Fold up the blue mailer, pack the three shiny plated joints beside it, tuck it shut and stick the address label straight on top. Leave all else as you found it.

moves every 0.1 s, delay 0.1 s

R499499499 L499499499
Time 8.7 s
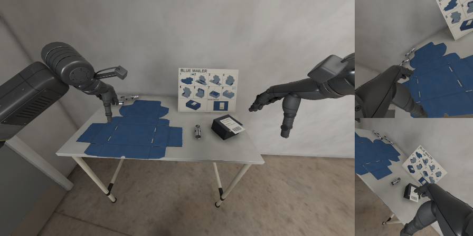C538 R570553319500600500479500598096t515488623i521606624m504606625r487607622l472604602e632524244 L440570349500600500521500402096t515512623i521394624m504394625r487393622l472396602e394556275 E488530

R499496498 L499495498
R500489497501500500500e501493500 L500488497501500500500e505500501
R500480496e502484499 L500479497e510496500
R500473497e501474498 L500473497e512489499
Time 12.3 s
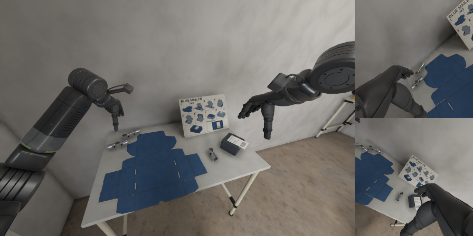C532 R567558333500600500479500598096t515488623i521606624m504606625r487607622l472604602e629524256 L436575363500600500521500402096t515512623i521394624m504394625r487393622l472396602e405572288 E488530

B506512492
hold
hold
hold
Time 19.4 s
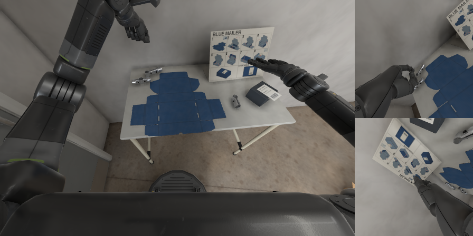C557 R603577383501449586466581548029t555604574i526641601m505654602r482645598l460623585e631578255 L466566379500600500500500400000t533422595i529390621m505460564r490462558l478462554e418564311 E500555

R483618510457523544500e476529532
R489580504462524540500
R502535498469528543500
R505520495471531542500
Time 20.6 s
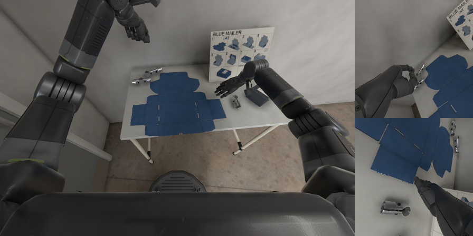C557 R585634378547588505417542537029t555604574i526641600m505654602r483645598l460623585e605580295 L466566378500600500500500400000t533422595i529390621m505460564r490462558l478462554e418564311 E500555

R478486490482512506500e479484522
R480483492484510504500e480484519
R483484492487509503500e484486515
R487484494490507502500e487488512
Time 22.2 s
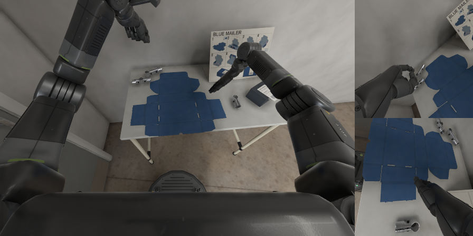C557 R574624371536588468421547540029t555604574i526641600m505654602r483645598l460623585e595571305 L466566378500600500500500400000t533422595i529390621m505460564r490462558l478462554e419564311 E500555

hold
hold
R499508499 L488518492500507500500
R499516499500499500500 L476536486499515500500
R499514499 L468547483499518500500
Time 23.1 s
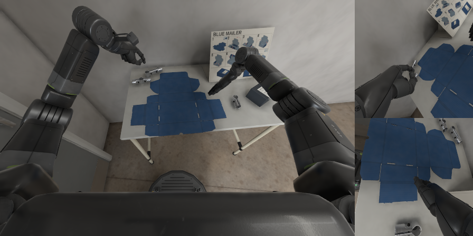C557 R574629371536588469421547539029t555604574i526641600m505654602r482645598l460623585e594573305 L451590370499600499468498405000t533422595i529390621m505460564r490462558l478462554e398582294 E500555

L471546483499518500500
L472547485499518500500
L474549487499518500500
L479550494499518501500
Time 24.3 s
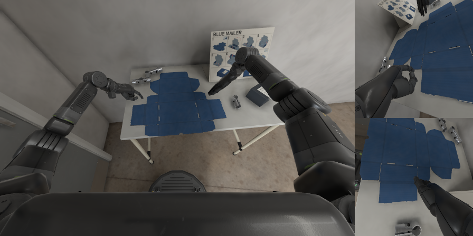C557 R574629371536588469421546539029t555604574i526641600m505654602r483645598l460623585e595573305 L433637368496600497424495435000t533422595i529390621m505460564r490462558l478462554e394594282 E500555

R502511499 L503510499
R503520497 L504520498500501501500
R502521496 L503521497
R500516497 L503514497
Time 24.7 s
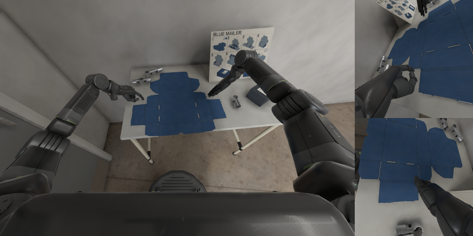C557 R574636371536588469421547539029t555604574i526641600m505654602r482645598l460623585e594576304 L434644367496600496424494436000t533422595i529390621m505460564r490462558l478462554e396596281 E500555

R496508494 L506507494
R493502489500501500500 L509502492
R495500483500502500500 L508501493500502500500
R499500479499504499500 L505500498500504500500i500501501
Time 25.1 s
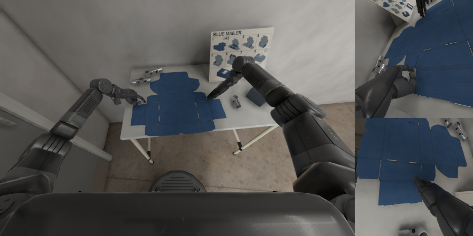C557 R573638368536588469421546540029t555604574i526641600m503654601r483645598l460623585e597578301 L437645366496600497424495436000t533422595i528389621m505460564r490462558l478462554e396598280 E500555

R502500477499504500500 L503500500499505500500i501501501
R502500477499504500500m503499500e521501485 L503500500499505500500
R502500477499505500500 L503501500499506501500i502500500
R501499478499505499500m503498502 L504501500500505501500i503500500
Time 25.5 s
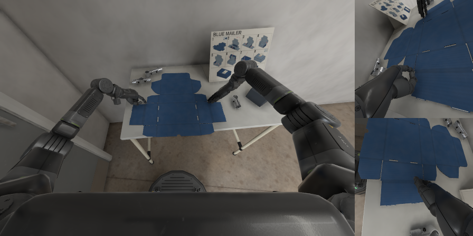C557 R573638358533588466424546546029t555604574i526641600m504654600r482645598l460623585e606579295 L438645366496600497419495441000t533422595i527391622m505460564r490462558l478462554e397597281 E500555

R501499486m503500501 L503501499500503501500
R501498495 L501500498i502499499
R502493501m502498503 L498494500499501501500i502499499
R501487500500500500500 L500488501499502501500
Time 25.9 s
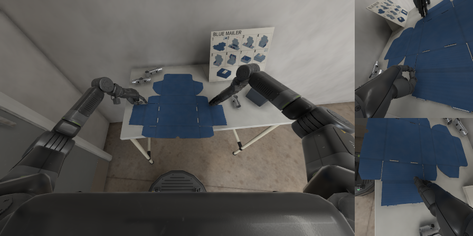C557 R573637355533588465426547548029t555604574i526641600m506654601r483645598l460623585e609579293 L438645366496600497418495443000t533422595i529391621m505460564r490462558l478462554e397597282 E500555

R493485483501502499500m500498501 L518483499500508500500
R483488463502505498500m499500499 L540484493500514500500i499500500
R477490451503506498500m498501499 L554487488500517500500e517499516
R476489450503506498500 L555490486500518500500
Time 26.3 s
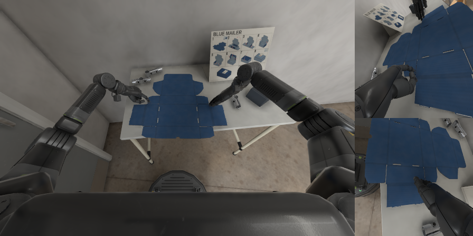C557 R568632343533588466429547553029t555604574i526642600m505653602r482645598l460623585e615578286 L451639364495600498410495458000t533422595i529390621m505460564r490462558l478462554e401596287 E500555

R476489451502506498500 L553497484500518500500
R474490451502506498500 L553503482500519500500
R472492453502506498500i500501499 L551508480500519500500
R469493453501506498500 L549508480500518500500
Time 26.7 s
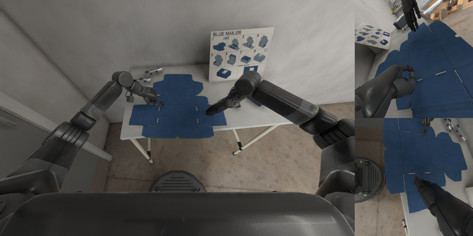C557 R559629326533588467435547560029t555604574i526642600m504653602r483645598l460623585e620579280 L470639359494600499402494480000t533422595i529390621m505460564r490462558l478462554e411598292 E500555

R465496457501507499500i500502497 L531505487500511500500
R461499461501507500500i500501498
R456502465501508500500e479515516
R454504468500508501500i500500499 L498499500500500499500
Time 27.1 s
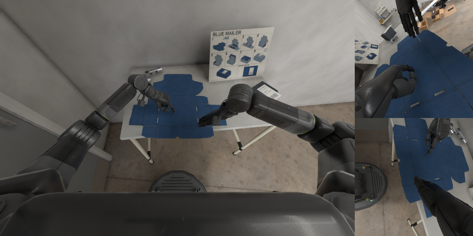C557 R544628309531589466441546567029t555604574i526641600m504653602r482645598l460623585e615584283 L481642355494600500400494493000t533422595i529390621m505460564r490462558l478462554e415599294 E500555

R454504469500507501500
R455505469500507501500i500501499
R456505470501507500500i501504495
R454505469501507501500
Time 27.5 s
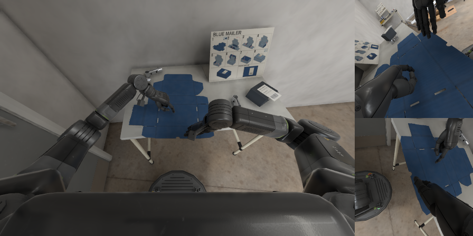C557 R523631295526589463449545574028t555604574i526640601m504653602r482645598l460623585e600593291 L481642355495600500400495493000t533422595i529390621m505460564r490462558l478462554e415599294 E500555

R454504469501507501500e453511521
R457504471501507501500e455498526
R474502482501505500500e471493518
R491501492i500503496e489497506
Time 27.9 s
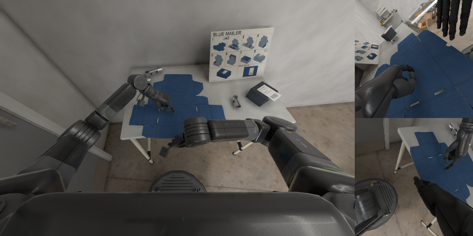C557 R507633284522590462456544578028t555604574i527640601m504653602r483645598l460623585e583595299 L481642355495600500400495493000t533422595i529390621m505460564r490462558l478462554e416599294 E500555

hold
hold
hold
hold
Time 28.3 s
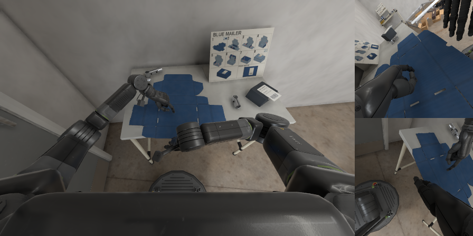C557 R506633284522590462456544579028t555604574i526641601m504653602r483645598l460623585e583595299 L481642355495600500400495493000t533422595i529390621m505460564r490462558l478462554e415600294 E500555

L500498499
R500499499
L500498498
hold
hold
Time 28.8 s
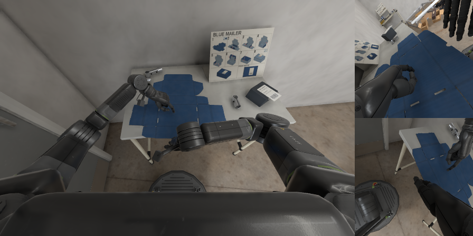C557 R507633284522590462456544579028t555604574i526641601m504653602r483645598l460623585e583595299 L481642354495600500400495493000t533422595i529390621m505460564r490462558l478462554e415599293 E500555

hold
R500507499 L500502499
R501514499 L500506499500499500500
R502518499 L501508499
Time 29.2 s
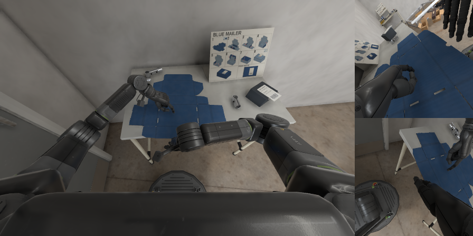C557 R507637284522590462456544579028t555604574i526641601m504653602r483645598l460623585e583596298 L481643354495600500400495492000t533422595i529390621m505460564r490462558l478462554e415600293 E500555

R501518499500499501500 L501508499
R501518499 L501507499
R501517501 L500507499
R501512505501500501500 L500507498
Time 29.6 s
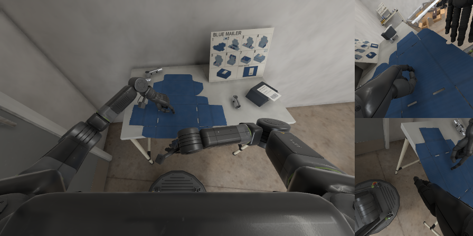C557 R507644285522590462455544578028t555604574i526641601m504653602r483645598l460623585e586599296 L481645355496600500400496492000t533422595i529390621m505460564r490462558l478462554e416601293 E500555

R502507510503500502500
R502501511
R501496509
R500489507 Li499501501
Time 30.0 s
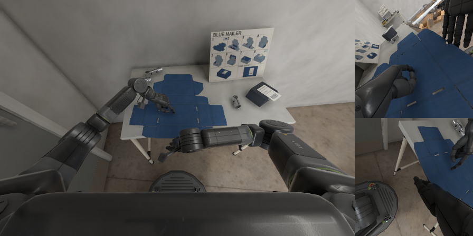C557 R507645289520591464454541579028t555604574i526641601m505652604r483645598l460623585e588598295 L481645355497600500400497492000t533422595i529390621m505460564r490462558l478462554e416601293 E500555

R500484505m500501498
R500479505m499502498r500501499
R500475507m499503496r500501498
R500472512m499504496 Li501503501
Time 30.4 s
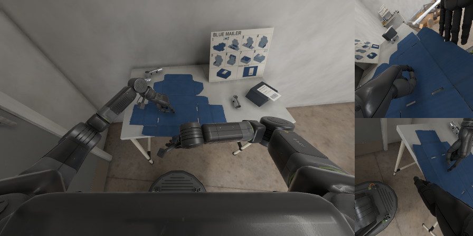C557 R507637291520591463454542578027t555604574i526641600m505650606r482642601l460623585e587596298 L481645355498600500400498492000t533422595i528388621m505460564r490462558l478462554e416601293 E500555

R500471517m499503496r500502497e498482513
R500473524 Li501504502
R500476530m498504494 Li502505502
R500481534m498505494r499505495
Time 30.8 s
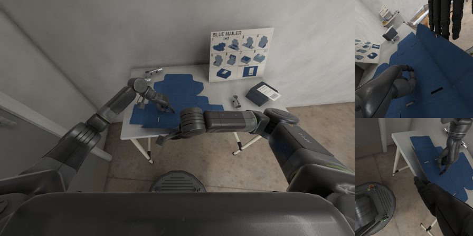C557 R507627300520591463454542578029t555604574i526641600m504653602r483640602l460623585e587589302 L481645355498600500400498491000t533422595i528388621m505460564r490462558l478462554e416601292 E500555

R500488537m498503496r499505494
R500496536r499507493 Li502505502
R500502534r499507492 Li502506502
R500507528r498507491
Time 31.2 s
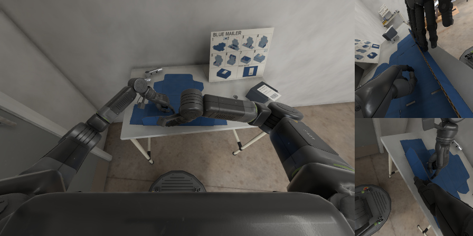C557 R507627312520591463454542578029t555604574i526641600m504654600r484644599l460623585e587586304 L481645355497600500400497491000t533422595i528388621m505460564r490462558l478462554e416601293 E500555

R500510523m499502498r498506492
R501511516 Li502507502
R501509510m498504497r500501498
R501499498r500498502
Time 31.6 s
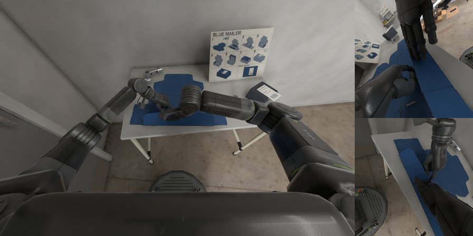C557 R507630319519592466453540579027t555604574i526641600m506650606r482647595l460623585e586586304 L481645355497600500400497491000t533422595i528389621m505460564r490462558l478462554e415601293 E500555

R501491487 Li503507503
R500486477
R500485470m498503496r500501498 Li502507503
R500490467m498503496r500501498e499499501 Li502507502
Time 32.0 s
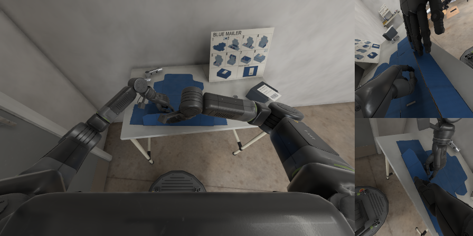C557 R507626310520591465454540579029t555604574i526641600m504654601r482644599l460623585e587586303 L481645355498600500400498491000t533422595i529389621m505460564r490462558l478462554e416601292 E500555

R503492469499499499500r500502497 L499504497i501508502
R514484487498493498500 L499497497
R527474506496487497500r500503496 L499490500
R537473520496485497500m500501499 L503490513
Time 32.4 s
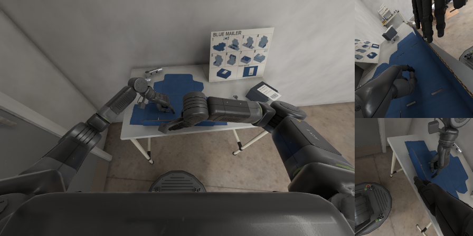C557 R513619304525590464448544573030t555604574i526641600m503656599r483643600l460623585e591582304 L481644355496600500400496492000t533422595i530395623m505460564r490462558l478462554e416601293 E500555

R541481524497486498500m501498502 L508494527i499499500
R544490528498488499500m502497503 L511498534500500501500i499495499
R544498529499490499500m501497503 L510500532i499494498
R544501530500492500500m501499501 L506507520
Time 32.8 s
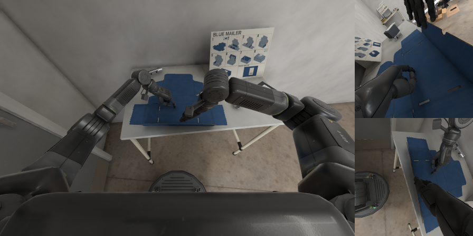C557 R532615317534588467436547561029t555604574i526641600m504654601r483643600l460623585e604575298 L484643368495600499400495492000t533422595i529391622m505460564r490462558l478462554e426595301 E500555

R543502530500492500500 L501512507
R542502530500492500500 L499510499
R542502530500491499500 L498507498
R543503531500491499500 Li499501501
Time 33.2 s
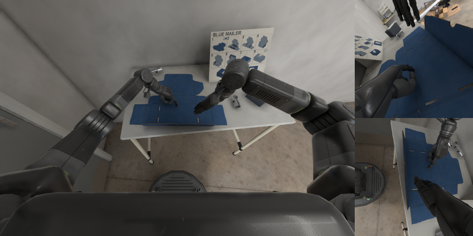C557 R548616329537588470430547554029t555604574i526641600m504653602r483643600l460623585e614572291 L485645370496600500400496492000t533422595i530389620m505460564r490462558l478462554e429595303 E500555

R543504532501492500500
R541506533501493500500 Li498503501
R538509534500493500500
R532515537500495500500
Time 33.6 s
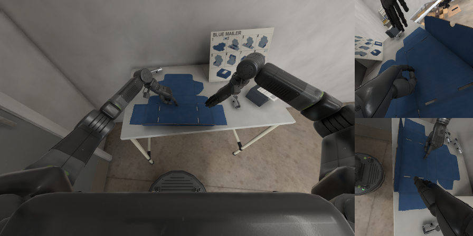C557 R566619343539588474425547546029t555604574i526641600m504653602r483643600l460623585e616571289 L484645370497600500400497492000t533422595i530389621m505460564r490462558l478462554e428595302 E500555

R526520540501497500500 Li498503501
R521525541 Li498503502
R517525539 Li497503502
R510516525
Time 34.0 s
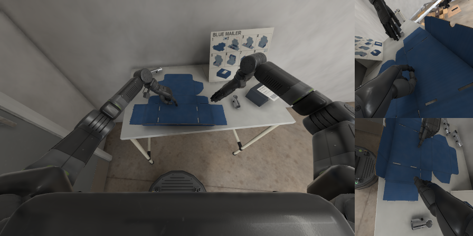C557 R576629361540588475424547544029t555604574i526641600m504653602r483643600l460623585e610574294 L485645370497600500400497492000t533422595i530390621m505460564r490462558l478462554e428595302 E500555

R502505509
hold
hold
R500511500500500499500e499501501
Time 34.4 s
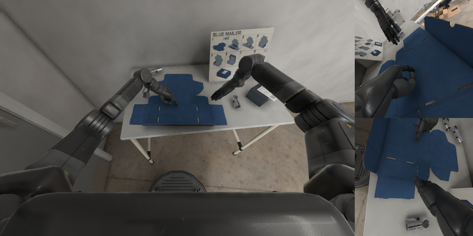C557 R576630362540588476424547544029t555604574i526641600m504653602r483643600l460623585e608574295 L485645370497600500400497492000t533422595i529390621m505460564r490462558l478462554e428595302 E500555

R500522502501500499500
R498525502 Li497503501
R496519501
R493511499
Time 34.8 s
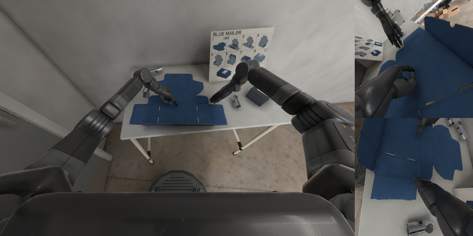C557 R576638363540589477424546545029t555604574i526641600m505653602r483643600l460623585e607577296 L485645369497600500400497492000t533422595i529390621m505460564r490462558l478462554e428595302 E500555

R491505498
R490504499i500500499m500500501
R491503499 Li498503501
R492500498499499500500i500500499m502502498
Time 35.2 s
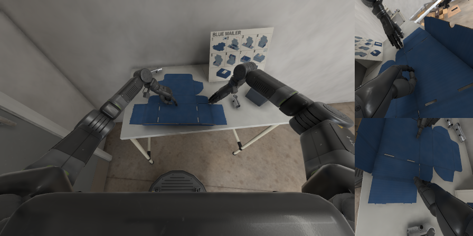C557 R573638363539590479423544547026t555604574i526639602m502650607r483643600l460623585e606577296 L485645370497600500400497492000t533422595i528390621m505460564r490462558l478462554e428595303 E500555

R494498497500499503500i501504495m503504495 Li498503501
R495497497502499506500m504506493
R495495497504499509500
R492493497505498510500m506508491
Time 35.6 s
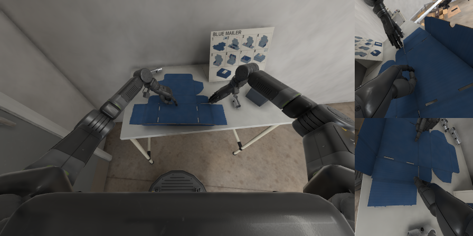C557 R572638362532593482421537549026t555604574i527640601m499648608r483643600l460623585e609578292 L485645369497600500400497492000t533422595i529391621m505460564r490462558l478462554e428595302 E500555

R489491497505498509500i500503496m506509490
R484487498503498506500m507510489
R479484499m510508491
R471481500497497498500m512509490
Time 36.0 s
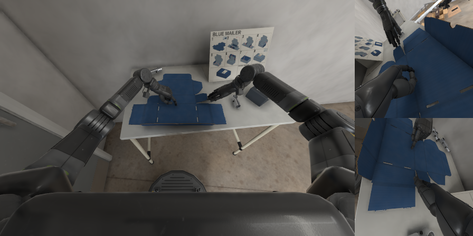C557 R568634362524596486418528550027t555604574i527641601m501651605r483643600l460623585e611578290 L484645370497600500400497492000t533422595i527392622m505460564r490462558l478462554e428595302 E500555

R466480501495498493500i500503496m510508490 Li499500500
R460482502493498489500i498503496m508508490
R460485502493499488500m506506491e465487531 Li501500500
R461496502494499490500i496501497m505505492
